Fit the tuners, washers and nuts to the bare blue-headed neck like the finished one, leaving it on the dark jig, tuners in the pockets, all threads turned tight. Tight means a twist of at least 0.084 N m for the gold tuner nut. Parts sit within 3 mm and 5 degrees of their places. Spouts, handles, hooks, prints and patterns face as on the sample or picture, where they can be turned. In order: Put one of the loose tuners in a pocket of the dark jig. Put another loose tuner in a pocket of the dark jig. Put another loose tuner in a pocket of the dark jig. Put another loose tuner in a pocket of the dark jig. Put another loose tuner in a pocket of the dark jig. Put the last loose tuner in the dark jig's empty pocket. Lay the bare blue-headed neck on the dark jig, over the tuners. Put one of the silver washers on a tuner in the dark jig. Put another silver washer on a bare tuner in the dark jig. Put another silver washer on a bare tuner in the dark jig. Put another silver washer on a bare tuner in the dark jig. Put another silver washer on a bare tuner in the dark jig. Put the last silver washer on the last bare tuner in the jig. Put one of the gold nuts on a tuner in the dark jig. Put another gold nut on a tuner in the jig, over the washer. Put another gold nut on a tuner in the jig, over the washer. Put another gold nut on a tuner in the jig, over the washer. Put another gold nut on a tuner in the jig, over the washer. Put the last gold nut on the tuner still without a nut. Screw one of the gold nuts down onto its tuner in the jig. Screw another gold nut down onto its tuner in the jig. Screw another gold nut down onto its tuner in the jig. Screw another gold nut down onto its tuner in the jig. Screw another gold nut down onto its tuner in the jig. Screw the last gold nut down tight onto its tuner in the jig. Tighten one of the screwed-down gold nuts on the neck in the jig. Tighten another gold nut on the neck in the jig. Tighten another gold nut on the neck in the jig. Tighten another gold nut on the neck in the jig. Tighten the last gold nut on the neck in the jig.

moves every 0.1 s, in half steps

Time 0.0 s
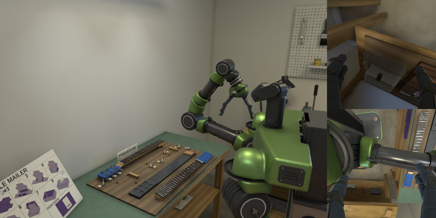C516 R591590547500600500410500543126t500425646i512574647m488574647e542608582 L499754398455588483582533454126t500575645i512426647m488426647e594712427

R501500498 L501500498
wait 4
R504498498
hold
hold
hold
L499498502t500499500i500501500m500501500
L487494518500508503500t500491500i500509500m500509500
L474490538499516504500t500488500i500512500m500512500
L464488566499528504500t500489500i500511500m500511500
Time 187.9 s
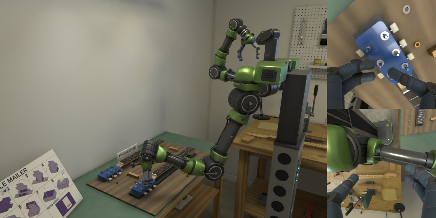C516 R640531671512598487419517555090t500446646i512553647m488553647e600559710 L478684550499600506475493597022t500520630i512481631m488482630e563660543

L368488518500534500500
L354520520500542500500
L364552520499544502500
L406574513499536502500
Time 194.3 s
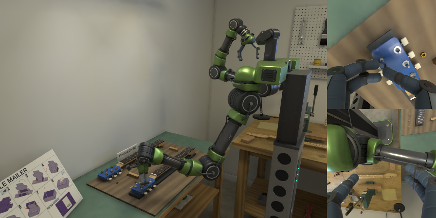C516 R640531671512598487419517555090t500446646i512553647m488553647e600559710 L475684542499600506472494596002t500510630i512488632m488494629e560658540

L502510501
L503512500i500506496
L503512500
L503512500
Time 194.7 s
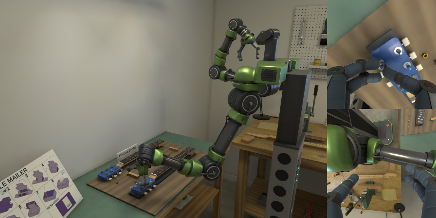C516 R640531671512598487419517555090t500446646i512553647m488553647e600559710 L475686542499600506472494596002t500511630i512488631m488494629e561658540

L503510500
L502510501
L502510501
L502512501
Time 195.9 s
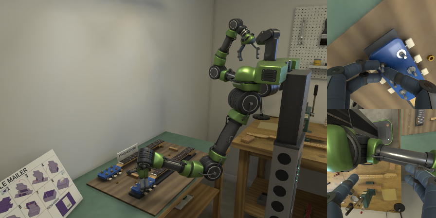C516 R640531671512598487419517555090t500446646i512553647m488553647e600559710 L475690542499600506473494596002t500511630i512488631m488494629e562659540

hold
hold
hold
hold
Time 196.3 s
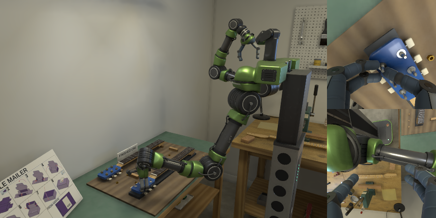C516 R640531671512598487419517555090t500446646i512553647m488553647e600559710 L475690542499600506473494596002t500511630i512488631m488494629e562659540

Lt500497498i500504498
Lt500499500i500501500
Lt500501500i500499500m500499500
Lt500503500i500497500m500497500
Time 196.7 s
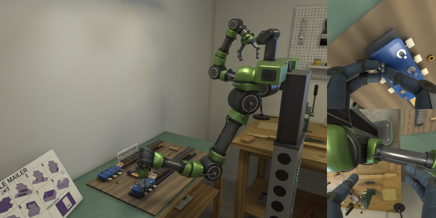C516 R640531671512598487419517555090t500446646i512553647m488553647e600559710 L475690542499600506473494596003t500511630i512488631m488493629e562659540

Lt500504500i500496500m500496500
Lt500504500m500496500
Lt500503500m500496500
hold
L503496500
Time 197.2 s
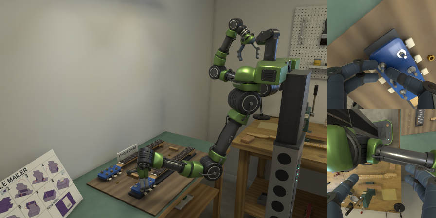C516 R640531671512598487419517555090t500446646i512553647m488553647e600559710 L475690542499600506473494596012t500516630i512485631m488488629e562659540

L503488500
L503478500
L501468498i500501500m500499501
L506464502t500505499i500496499m500494501
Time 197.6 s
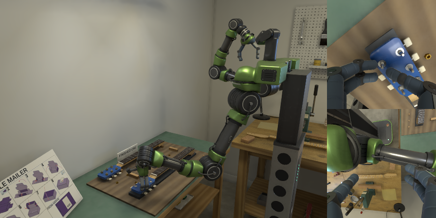C516 R640531671512598487419517555090t500446646i512553647m488553647e600559710 L475687542499600506473494596013t500516630i512485631m488487629e561659540

L525466516500502500500i500495499m500493501
L550474537500504500500
L586488563500508500500
L616504582500512500500
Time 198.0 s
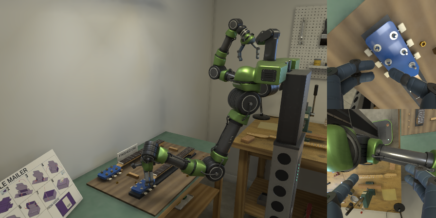C516 R640531671512598487419517555090t500446646i512553647m488553647e600559710 L483684548499600506475494597023t500521629i512480630m488481630e565660542

L634514595500514500500
L640518600500516500500
L642520601500518500500
L642522601503518500500
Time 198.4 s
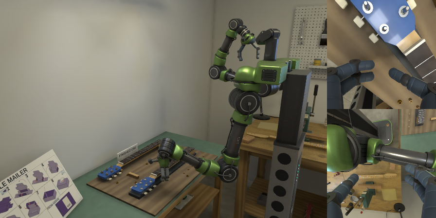C516 R640531671512598487419517555090t500446646i512553647m488553647e600559710 L505687564498600505484494598023t500521629i512480630m488481630e585666548

L643522600503518500500
L643522600503518500500
L641524598503516500500
L635526594501514498500
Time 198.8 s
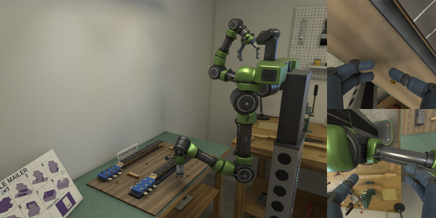C516 R640531671512598487419517555090t500446646i512553647m488553647e600559710 L527690580499600506493494600024t500521629i512480630m488481630e606667549

L612532577501512498500
L585534557
L550526534
L525514516503502500500
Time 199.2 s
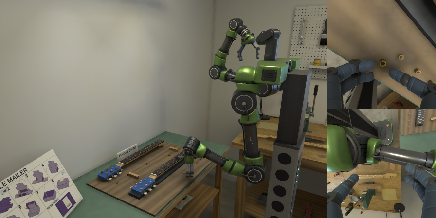C516 R640531671512598487419517555090t500446646i512553647m488553647e600559710 L540695589500600506497494600024t500521629i512480630m488481630e619665543

hold
hold
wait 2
L500502497
L497504498500502500500
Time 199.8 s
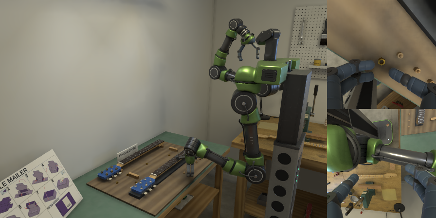C516 R640531671512598487419517555090t500446646i512553647m488553647e600559710 L540695589500600507497493600024t500521629i512480630m488481630e620665543

L497508498
L498510499
L501512498
L501512498
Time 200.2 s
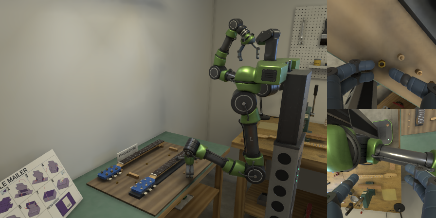C516 R640531671512598487419517555090t500446646i512553647m488553647e600559710 L540697589500600507498493600024t500521629i512480630m488481630e620665543

L501510498
L501510498
L501512498
L501512498
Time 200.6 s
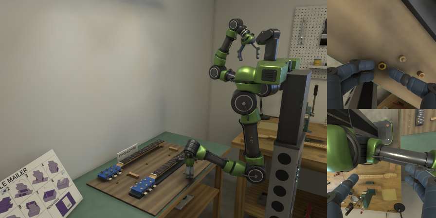C516 R640531671512598487419517555090t500446646i512553647m488553647e600559710 L540699589500600507498493600024t500521629i512480630m488481630e620665543

L501510498
L501506498
L501498498m500499501
Li500500501
hold
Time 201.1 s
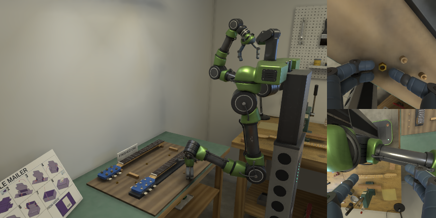C516 R640531671512598487419517555090t500446646i512553647m488553647e600560710 L540700589500600507498493600023t500521629i512480630m488481630e620665543

hold
L501500498
hold
Lt500497500i500503500m500503500
Lt500495500i500505500m500505500
Li500505500
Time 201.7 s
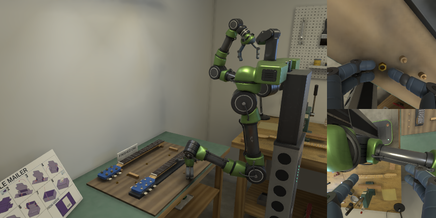C516 R640531671512598487419517555090t500446646i512553647m488553647e600559710 L540700589500600507498493600019t500519629i512482631m488482631e620665543

Lt500495500i500505500m500505500
Lt500495500i500505500m500505500
Lt500495500i500505500m500505500
Lt500495500i500505500m500505500
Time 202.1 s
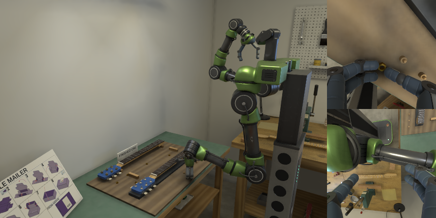C516 R640531671512598487419517555090t500446646i512553647m488553647e600559710 L540700589500600507498493600008t500513629i512487631m488488631e620665543

Lt500501500i500499500m500505500
Li500499500m500505500
Lm500505500
Lt500497499i500502499m500500499
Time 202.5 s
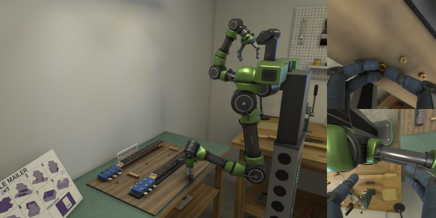C516 R640531671512598487419517555090t500446646i512553647m488553647e600560710 L540700589500600507498493600006t500514629i512487631m488494631e620665543

Lt500495498i500504498m500500498
Lm500499499
hold
hold
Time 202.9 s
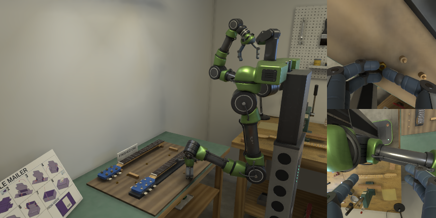C516 R640531671512598487419517555090t500446646i512553647m488553647e600559710 L540700589500600507498493600002t500510628i512488630m488494629e620665543

L501494498t500499500
L501486498t500499500i500503499
L501476498
L496470495t500498499
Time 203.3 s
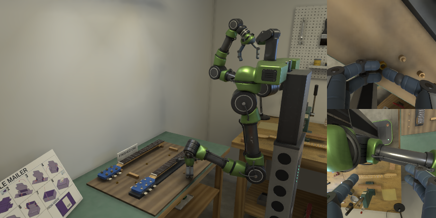C516 R640531671512598487419517555090t500446646i512553647m488553647e600560710 L540698589500600507498493600002t500510628i512489630m488494629e620665543

L470468480500496500500
L437468461500492500500
L396464439500486500500
L365460421500482500500
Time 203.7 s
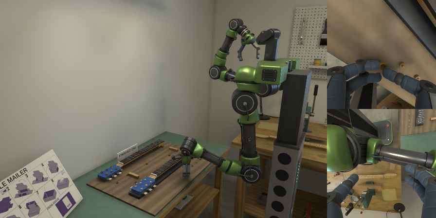C516 R640531671512598487419517555090t500446646i512553647m488553647e600559710 L532693585500600507495493600001t500510628i512489630m488494629e613666546

L346456409500478500500m500501500
L338454403500476500500
L337452401500474500500
L342456404500476500500
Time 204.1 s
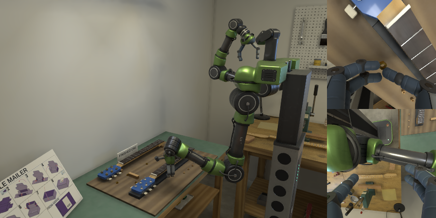C516 R640531671512598487419517555090t500446646i512553647m488553647e600559710 L507687571499600508483492598001t500510628i512489630m488494629e590667549

L364470418499480502500t500497499
L394486435499484502500
L434496459
L467500478i500503499
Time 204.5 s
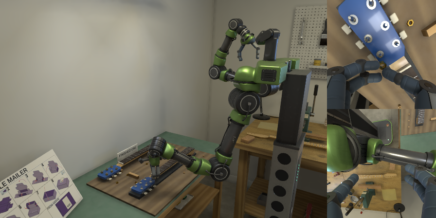C516 R640531671512598487419517555090t500446646i512553647m488553647e600559710 L488683559499600508473492596001t500509629i512488631m488494629e572663546

Li500504499
hold
hold
hold
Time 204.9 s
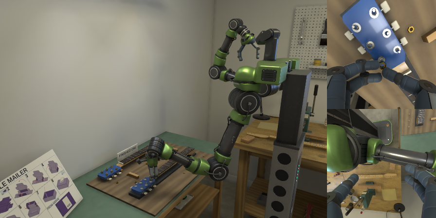C516 R640531671512598487419517555090t500446646i512553647m488553647e600559710 L486683558498600507472492596001t500509629i512489631m488494629e571663546

hold
L504500501
L506504502497500500500
L506508502
L503510502
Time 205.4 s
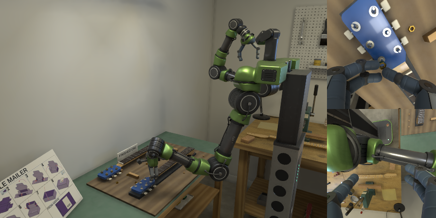C516 R640531671512598487419517555090t500446646i512553647m488553647e600559710 L487684559498600506472493596001t500509629i512489631m488494629e572663546

L502512501500500500500
L502512501
L503514500
L503514500
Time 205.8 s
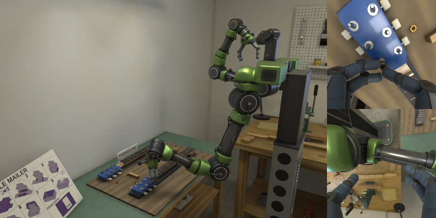C516 R640531671512598487419517555090t500446646i512553647m488553647e600559710 L487686559498600506472493596001t500509629i512489631m488494629e573663546

L503514500
L503512500
L503512500
L501510498
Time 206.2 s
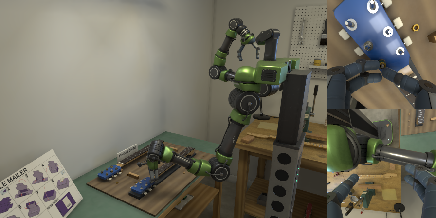C516 R640531671512598487419517555090t500446646i512553647m488553647e600559710 L487688559498600506472493596001t500509629i512489631m488494629e573664546

L501508498
L501498498
hold
hold
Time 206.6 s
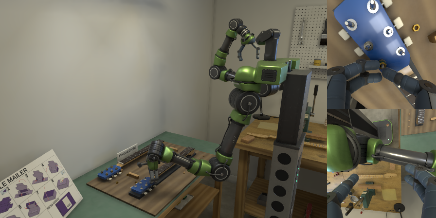C516 R640531671512598487419517555090t500446646i512553647m488553647e600559710 L487689559498600506472493596001t500509629i512489631m488494629e574664546

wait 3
Lt500498499i500502499
Lt500499500i500501500
Lt500501500i500498500m500498500
Lt500503500i500497500m500497500
Lt500505500i500495500m500495500
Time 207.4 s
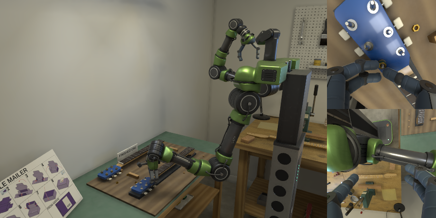C516 R640531671512598487419517555090t500446646i512553647m488553647e600559710 L487688559498600506472493596004t500511629i512487631m488493629e573664546

Lt500506500m500492501
Lm500493501
Lm500495501
Li500500499
hold
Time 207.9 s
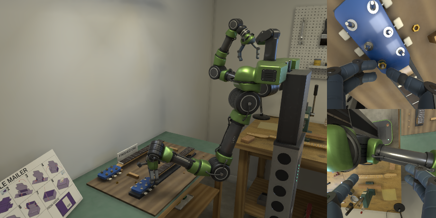C516 R640531671512598487419517555090t500446646i512553647m488553647e600559710 L487688559498600506472493596015t500516629i512484631m488485630e573664546

L503494500m500499500
L503484500t500501501
L503474500
L500466500
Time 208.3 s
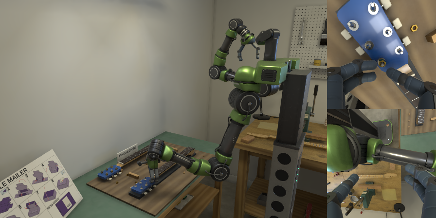C516 R640531671512598487419517555090t500446646i512553647m488553647e600559710 L487687559498600506472493596016t500517630i512484630m488484630e573663546

L501466513t500504500i500496500m500496500
L496472539
L490482577
L484498617
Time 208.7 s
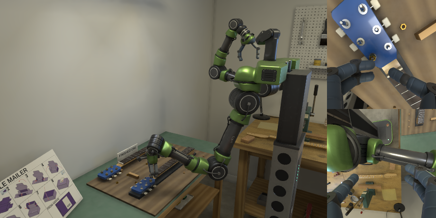C516 R640531671512598487419517555090t500446646i512553647m488553647e600559710 L486682566498600506472494596023t500521630i512480630m488481630e571663547

L480514649
L477524667
L478530675
L478530675
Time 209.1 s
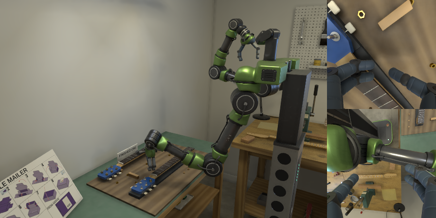C516 R640531671512598487419517555090t500446646i512553647m488553647e600559710 L482686591499600506472494596023t500521630i512480630m488480630e568662554

L478532675
L477534674
L480536659
L483538631
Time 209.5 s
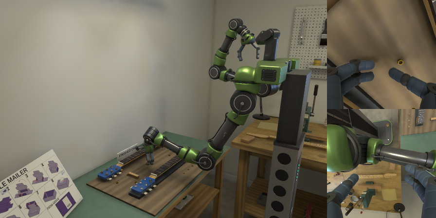C516 R640531671512598487419517555090t500446646i512553647m488553647e600559710 L478691618499600506472494596023t500521630i512480630m488480630e562658564

L488534591
L495524551
hold
hold
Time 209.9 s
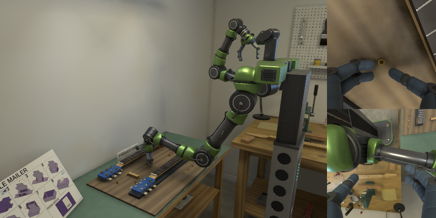C516 R640531671512598487419517555090t500446646i512553647m488553647e600559710 L477695627498600506472494596023t500521630i512480630m488480630e559656569

L501500498502500501500
hold
hold
hold
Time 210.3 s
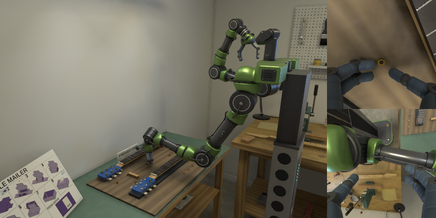C516 R640531671512598487419517555090t500446646i512553647m488553647e600559710 L477696627498600507472493596023t500521630i512480630m488480630e560656569

hold
L500498497
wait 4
L501502498
L502506497
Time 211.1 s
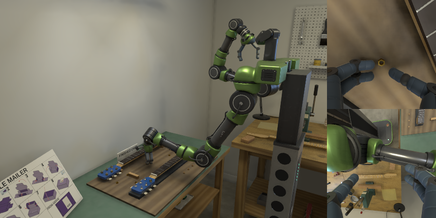C516 R640531671512598487419517555090t500446646i512553647m488553647e600559710 L477696627498600507472493596023t500521630i512480630m488480630e559656569

L502510497
L502510497
L501510498
L501510498
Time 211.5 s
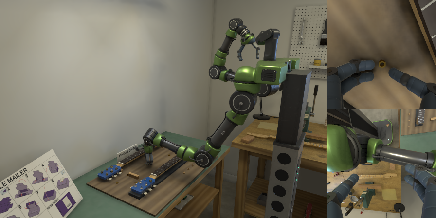C516 R640531671512598487419517555090t500446646i512553647m488553647e600559710 L477697626498600507472493596023t500521630i512480630m488480630e560656568

L501512498
L503512500
L503510500
L503510500
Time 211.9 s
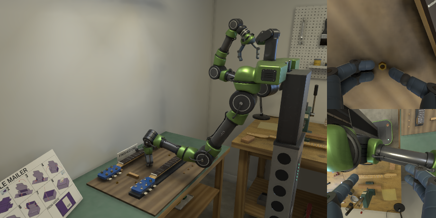C516 R640531671512598487419517555090t500446646i512553647m488553647e600559710 L477699626498600507472493596023t500521630i512480630m488480630e560656568

hold
L501504498
L501498498
Lm500499501
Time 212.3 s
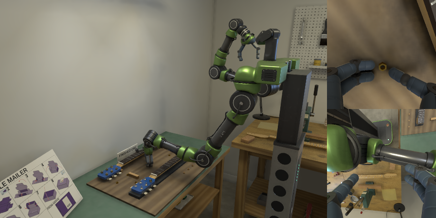C516 R640531671512598487419517555090t500446646i512553647m488553647e600559710 L477700626498600506472493596023t500521630i512480630m488481630e560656568

Li500499501
hold
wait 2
Lt500495500i500505500m500505500
hold
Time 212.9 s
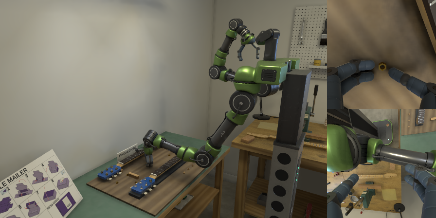C516 R640531671512598487419517555090t500446646i512553647m488553647e600559710 L477700626498600506472493596022t500520630i512481631m488481631e560656568

Lt500495500i500505500m500505500
Lt500495500i500505500m500505500
Lt500495500i500505500m500505500
Lt500495500i500505500m500505500
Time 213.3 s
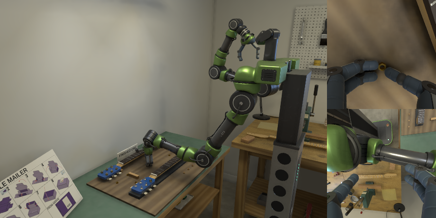C516 R640531671512598487419517555090t500446646i512553647m488553647e600559710 L477700626498600507472493596009t500513630i512487631m488487631e560657568

Lt500497500i500502500m500505500
Lt500501500i500499500m500505500
Lm500505500
Lt500498499i500502499m500500499
